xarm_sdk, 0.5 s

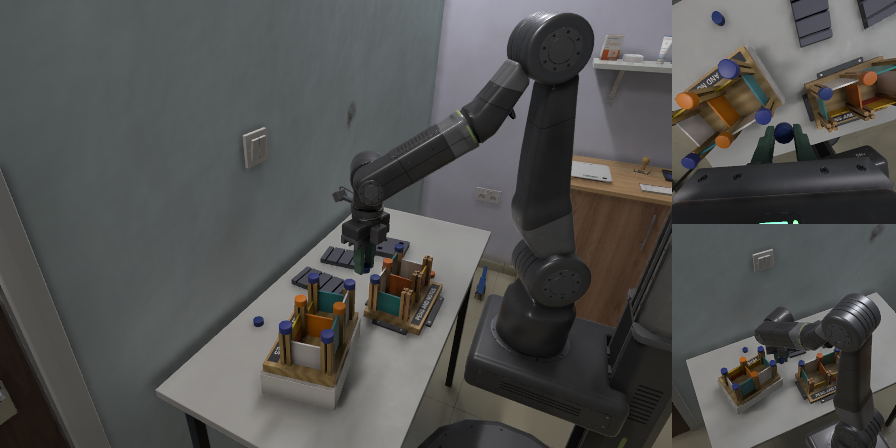R 427 106 216, 0 0 -100, -27 -96 0, 25. Base. Camera 121 838 747, 41 -78 -47, -89 -46 1
arm.set_servo_cartesian([427.2, 105.7, 216.1, -179.8, -0.1, -15.6])
arm.set_gripper_position(196)
base.move(0.0, 0.0, 0.0)

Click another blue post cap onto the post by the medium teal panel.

arm.set_servo_cartesian([356.8, 23.9, 184.9, -180.1, 0.0, -15.6])
arm.set_gripper_position(10)
